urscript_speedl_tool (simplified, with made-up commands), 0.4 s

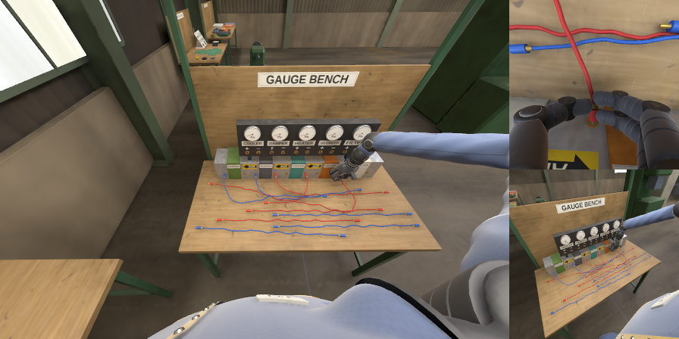R 530 836 696, 0 97 23, -100 0 -2, 1, tips 0 -13 159, 15 7 158, -15 14 161. Base. Camera 883, 0 73 68, 100 1 0

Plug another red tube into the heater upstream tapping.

speedl(in_tool([-0.018, 0.000, 0.005, 0.00, 0.00, 0.00]), a=5)
rq_move(255)
set_thumb([0.000, 0.007, -0.005])
set_index([0.000, -0.003, 0.000])
set_middle([0.000, -0.005, -0.005])
set_base([0.000, 0.000, 0.000])
